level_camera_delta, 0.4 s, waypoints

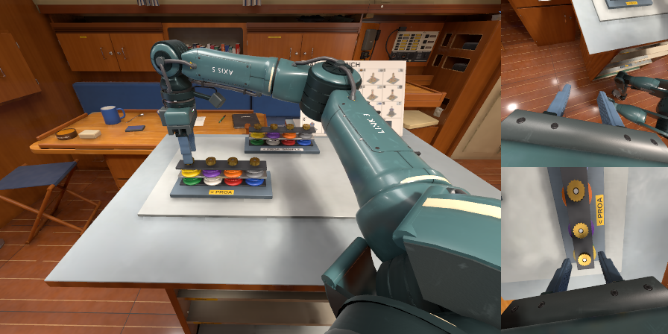R -152 255 452, 0 100 0, 10 0 -100, 50. L -465 197 30, 28 81 52, 88 0 -47, 50. Base. Head -40 33. Camera 369, 0 55 83, 100 0 0

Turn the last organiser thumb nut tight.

R561444488499499500499 L500499500500499500500 B500500500
